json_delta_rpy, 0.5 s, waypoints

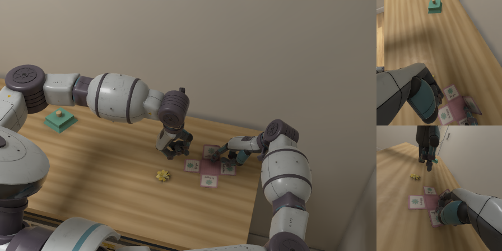R 780 -378 833, -11 9 -99, 37 93 4, 0, tips 44 96 117, 41 136 150, 7 49 80. L 710 -218 925, 28 -54 -80, 18 -78 59, 0, tips 30 -55 100, 26 -60 154, 8 -54 93. Base. Camera -297 -539 2055, 69 22 -69, 33 -95 3

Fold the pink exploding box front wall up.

{"right": {"position": {"x": 0.3, "y": 0.2, "z": -13.6}, "rotation": {"roll": 0.0, "pitch": -0.1, "yaw": 0.0}, "thumb": {"thumb_x": -0.1, "thumb_y": -0.1, "thumb_z": 0.0}, "index": {"index_x": 0.0, "index_y": 0.2, "index_z": -0.1}, "middle": {"middle_x": 0.0, "middle_y": 0.0, "middle_z": -0.1}}, "left": {"position": {"x": -33.1, "y": -57.4, "z": -0.4}, "rotation": {"roll": -0.1, "pitch": 0.4, "yaw": 21.8}, "thumb": {"thumb_x": 0.6, "thumb_y": -0.1, "thumb_z": -0.2}, "index": {"index_x": -0.4, "index_y": 0.7, "index_z": -0.3}, "middle": {"middle_x": -0.1, "middle_y": 0.4, "middle_z": 0.5}}, "base": {"forward": 0.1, "left": 0.1, "turn_left": 0.0}}
